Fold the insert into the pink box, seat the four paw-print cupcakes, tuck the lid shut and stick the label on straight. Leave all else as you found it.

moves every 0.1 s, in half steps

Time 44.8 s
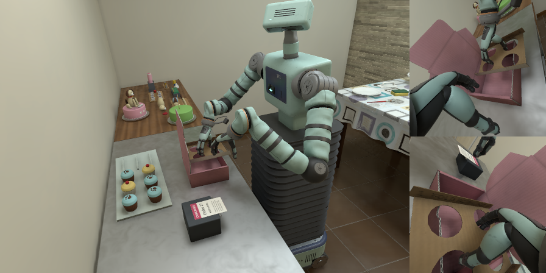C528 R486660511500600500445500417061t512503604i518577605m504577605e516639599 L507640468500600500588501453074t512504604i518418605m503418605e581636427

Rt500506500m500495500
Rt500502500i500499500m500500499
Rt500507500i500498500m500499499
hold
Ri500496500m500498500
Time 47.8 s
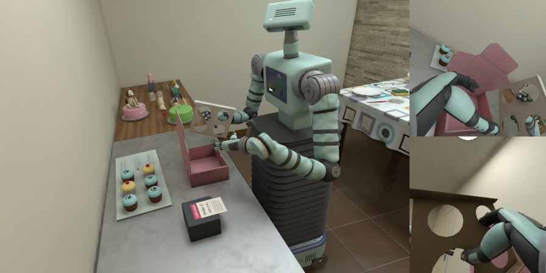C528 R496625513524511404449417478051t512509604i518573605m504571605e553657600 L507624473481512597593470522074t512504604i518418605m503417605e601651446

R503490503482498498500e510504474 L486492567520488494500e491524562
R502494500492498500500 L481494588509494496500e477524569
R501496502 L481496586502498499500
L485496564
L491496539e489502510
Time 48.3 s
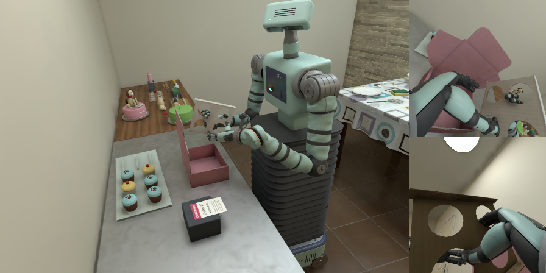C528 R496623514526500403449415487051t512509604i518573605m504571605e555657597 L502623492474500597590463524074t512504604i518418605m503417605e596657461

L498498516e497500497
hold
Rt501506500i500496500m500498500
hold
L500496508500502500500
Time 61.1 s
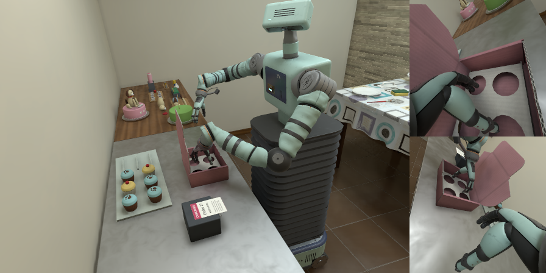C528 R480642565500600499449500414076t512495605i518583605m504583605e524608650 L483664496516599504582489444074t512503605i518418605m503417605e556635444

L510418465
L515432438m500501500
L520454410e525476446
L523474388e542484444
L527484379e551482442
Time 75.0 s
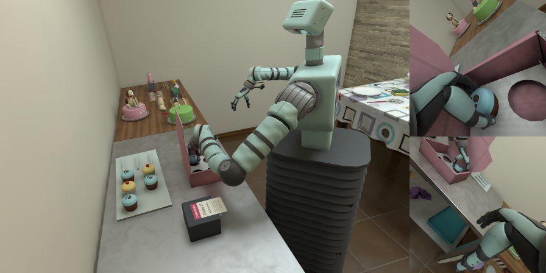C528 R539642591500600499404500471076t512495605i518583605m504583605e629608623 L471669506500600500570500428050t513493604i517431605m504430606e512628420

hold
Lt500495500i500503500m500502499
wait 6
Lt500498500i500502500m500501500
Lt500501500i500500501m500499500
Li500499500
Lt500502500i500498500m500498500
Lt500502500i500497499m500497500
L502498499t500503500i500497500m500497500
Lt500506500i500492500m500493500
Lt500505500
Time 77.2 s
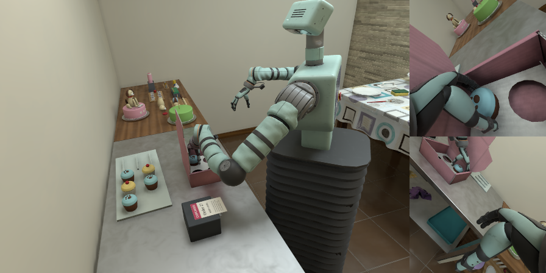C528 R539642591500600499404500471076t512495605i518583605m504583605e629608623 L471668507500600500570500428066t512500604i518422606m504421605e511628420

L510442500
L520414503
L526394504
L526382504
L523374506
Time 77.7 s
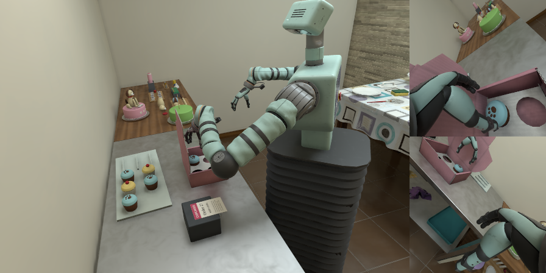C528 R539642591500600499404500471076t512495605i518583605m504583605e629608623 L475645508499600500570501429066t512500604i518422606m504421605e505618419

L521372505499502498500
L522372503
L520370503e465418518
L520370503500502500500
L520372503
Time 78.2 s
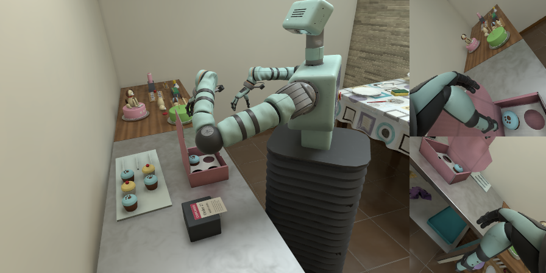C528 R539642591500600499404500471076t512495605i518583605m504583605e629608623 L481610509500600500569500428066t512500604i518422606m504421605e494595423

L507386496
L484406482500502498500e495444503
L456436463e504478484
L425468445e511502470
L405488432e514520466
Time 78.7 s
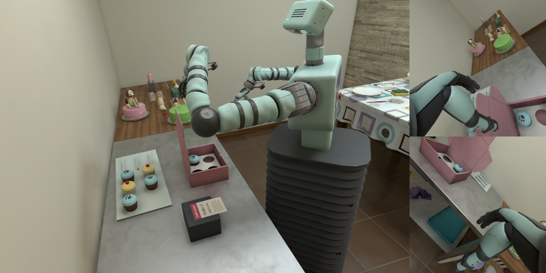C528 R539642591500600499404500471076t512495605i518583605m504583605e629608623 L472589502501600500568499427066t512500604i518422606m504421605e494583421

L398496426500502502500e512524474
L396502428500502502500e508524485
L396500430e503518497
L407514434500500502500e499518504
L423538444e501530504
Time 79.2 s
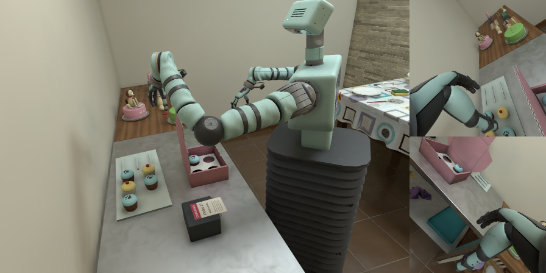C528 R539642591500600499404500471076t512495605i518583605m504583605e629608623 L444590483501600501567500426066t512500604i518422606m504421605e496588417

L440564457
L460594468500500502500
L473614477500502502500
L478620480
L479620483
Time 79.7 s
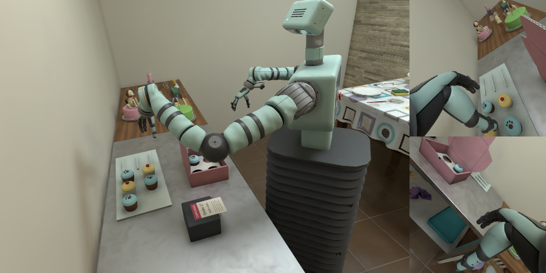C528 R539642591500600499404500471076t512495605i518583605m504583605e629608623 L433616474501600501566500425066t512500604i518422606m504421605e500603416

L479622483e522568511
L481618483498502501500
L483612484
L485592486
L490564489
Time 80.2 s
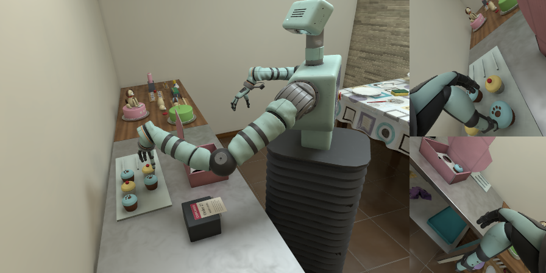C528 R539642591500600499404500471076t512495605i518583605m504583605e629608623 L427648470501600500565500424066t512500604i518422606m504421605e505617419

L495534495
L500512498
hold
hold
hold
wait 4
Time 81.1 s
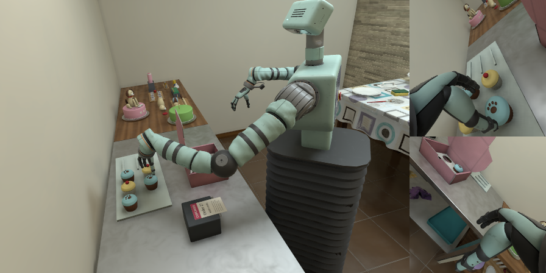C528 R539642591500600499404500471076t512495605i518583605m504583605e629608623 L426653469500600500565500424066t512500604i518422606m504421605e505619420

L502506499t500503500i500496500m500496500
L502518499
L502536499
L502548500
L502546500
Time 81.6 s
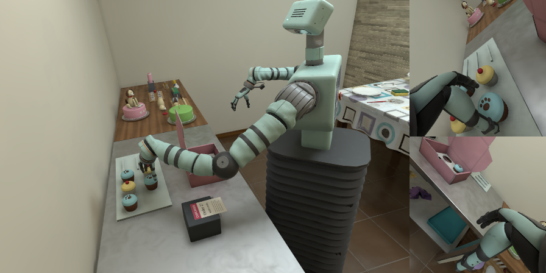C528 R539642591500600499404500471076t512495605i518583605m504583605e629608623 L426661469500600500565500424073t512503604i518417606m504418605e506622422

L504538499
L504524499
L502512499
hold
L502498500
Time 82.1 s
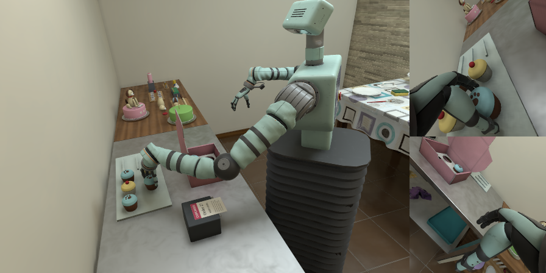C528 R539642591500600499404500471076t512495605i518583605m504583605e629608623 L426667469500600500565500424073t512503604i518417606m504418605e507624423

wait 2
Lt500497500i500502500m500503500
Lt500495500i500504500m500505500
Lt500495500m500505500
Lt500495500i500503500m500505500
Lt500495500i500503500m500505500
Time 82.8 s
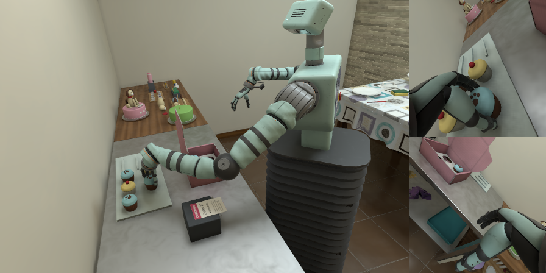C528 R539642591500600499404500471076t512495605i518583605m504583605e629608623 L426667469500600500565500424063t513498605i518422606m504423605e507624423

Lt500495500i500503500m500505500
Lt500495500i500503500m500505500
Lt500501500i500503500m500501500
Lt500501500i500504500
Lm500499500
Li500504500
Lt500499500i500499500m500501500
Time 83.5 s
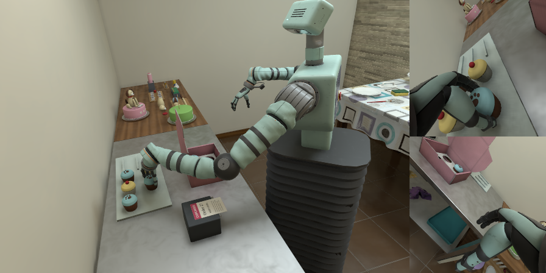C528 R539642591500600499404500471076t512495605i518583605m504583605e629608623 L426667469500600500565500424056t513495604i517427606m504427605e507624423

Lt500495500i500501500m500502500
hold
Li500502500
Li500503500m500502500
Lt500496500
Lm500503500
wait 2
L502486499
L502470499
L504444501
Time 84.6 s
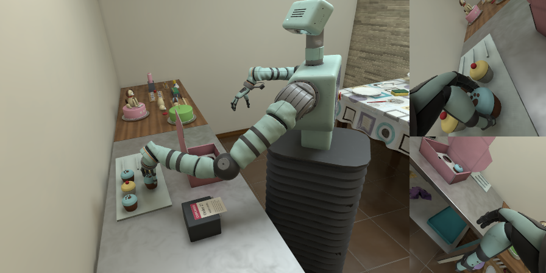C528 R539642591500600499404500471076t512495605i518583605m504583605e629608623 L426665469500600500565500424053t513494604i518429606m504428605e507623422

L508418502
L517398508
L523386514
L532384520
L540386524e486462488
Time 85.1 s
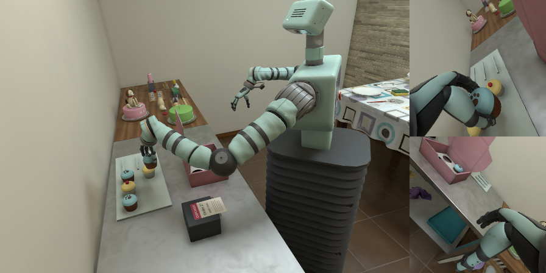C528 R539642591500600499404500471076t512495605i518583605m504583605e629608623 L431638472500600500565500424052t513494604i517429606m504429605e504614416

L543386527
L543384527
L543384527
L543386527502502499500
L545388527
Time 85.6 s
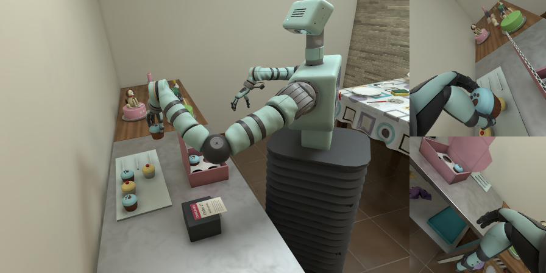C528 R539642591500600499404500471076t512495605i518583605m504583605e629608623 L442608480500600500565500424052t513493604i517429606m504429605e500599414

L549394528
L559414537500498500500t500496500i500502500e485448511
L571440546500496500500e489462512
L586466554500494498500e491470512
L595488560500494498500
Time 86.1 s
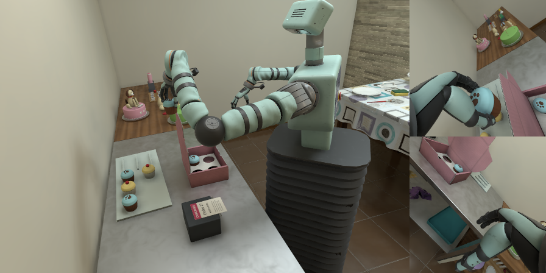C528 R539642591500600499404500471076t512495605i518583605m504583605e629608623 L460589491500600500567500426051t513493604i517429606m504429605e496586416

L587518556500492498500
L575542547502492499500
L557572536502494499500e499538514
L541596526500494500500e502560507
L535606519500492500500e508570508
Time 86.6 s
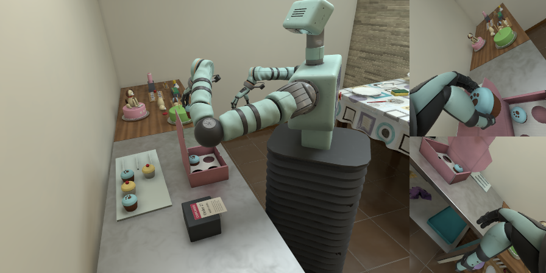C528 R539642591500600499404500471076t512495605i518583605m504583605e629608623 L477605503500600500572500431051t513493604i517429606m504429605e495591419

L533610518500492498500e512578509
L533610518502492499500
L533610518502492500500
L531606518500494500500
L527598517500494500500
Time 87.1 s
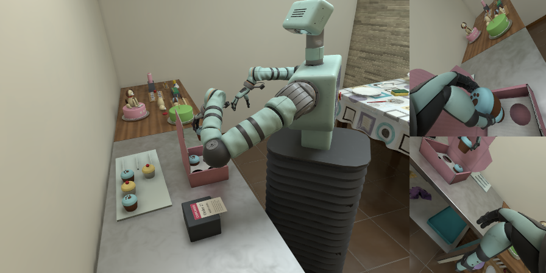C528 R539642591500600499404500471076t512495605i518583605m504583605e629608623 L485633508500600501577500436051t513493604i517429606m504429605e501611421

L520572511500494500500
L515544506
L510520502
hold
hold
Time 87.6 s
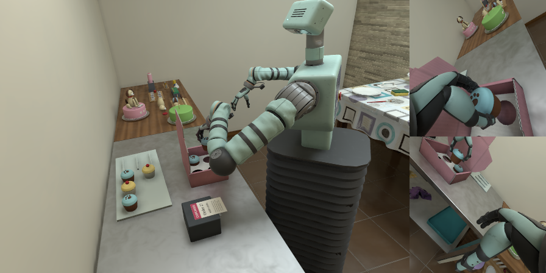C528 R539642591500600499404500471076t512495605i518583605m504583605e629608623 L489648510500600500579500439051t513493604i517429606m504429605e504619423

hold
L500512500
L500530500
L502548500
L501560502500498502500t500496500i500503500m500503500
